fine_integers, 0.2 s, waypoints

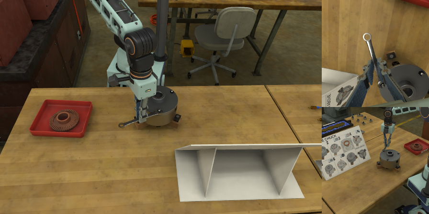R 436 148 1002, 3 0 -100, -78 -63 -2, 13. Base. Camera 928 265 1583, -68 -7 -73, -16 99 6
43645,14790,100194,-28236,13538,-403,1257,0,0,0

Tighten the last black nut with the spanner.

41910,13852,100294,-27113,16041,-254,0,-23,-9,0
